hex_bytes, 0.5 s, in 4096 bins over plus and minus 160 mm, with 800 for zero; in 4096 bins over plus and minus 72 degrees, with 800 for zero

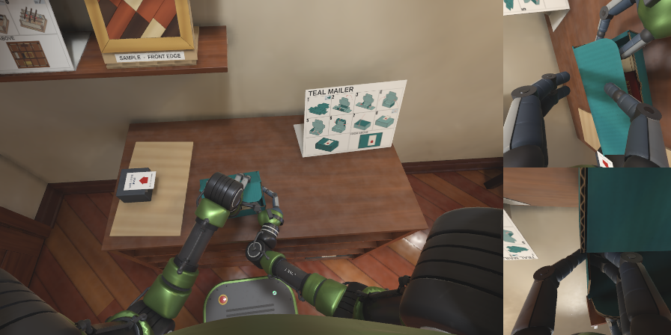R 36 853 385, -26 11 96, -96 10 -27, 0, tips 0 -8 145, 12 10 146, -12 8 146. L -31 756 347, 24 71 66, -24 71 -67, 50, tips 0 34 145, 12 -33 147, -12 -33 147. Base. Camera 956, 0 87 49, 100 0 0

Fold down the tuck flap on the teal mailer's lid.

800800800800800800DD3800784804800860806800865803800800800800800800955800800800800800800800800800800800800
